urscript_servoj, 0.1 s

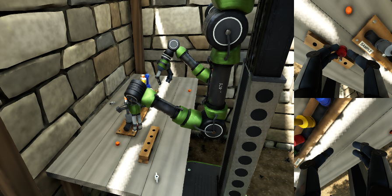R joints 13 -13 142 36 -104 134, 367 -220 953, 1 0 -100, -64 -77 0, 48, tips 0 -33 145, 12 32 146, -12 32 146. L joints 7 -7 128 35 -99 128, 419 204 901, -1 2 -100, 54 -84 -2, 17, tips 0 17 144, 12 -18 146, -12 -18 146. Torso joints 621. Base. Camera 133 889 1476, 27 -83 -50, -96 -28 -5
servoj([0.2195, -0.2192, 2.4763, 0.6317, -1.8227, 2.3475]) # right
rq_move(159) # right
set_thumb([0.000, -0.033, 0.145]) # right
set_index([0.012, 0.032, 0.146]) # right
set_middle([-0.012, 0.032, 0.146]) # right
servoj([0.1243, -0.1255, 2.2264, 0.6079, -1.7321, 2.2298]) # left
rq_move(220) # left
set_thumb([0.000, 0.017, 0.144]) # left
set_index([0.012, -0.018, 0.146]) # left
set_middle([-0.012, -0.018, 0.146]) # left
set_torso([0.621])
set_base([0.000, 0.000, 0.0000])

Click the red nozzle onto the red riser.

servoj([0.2190, -0.2191, 2.4757, 0.6315, -1.8226, 2.3487]) # right
rq_move(158) # right
set_thumb([0.000, -0.032, 0.145]) # right
servoj([-0.0758, -0.0919, 2.2857, 0.5369, -1.7279, 2.4116]) # left
rq_move(250) # left
set_thumb([0.000, -0.013, 0.127]) # left
set_index([0.012, 0.008, 0.134]) # left
set_middle([-0.012, 0.009, 0.134]) # left
set_base([0.000, 0.000, 0.0001])
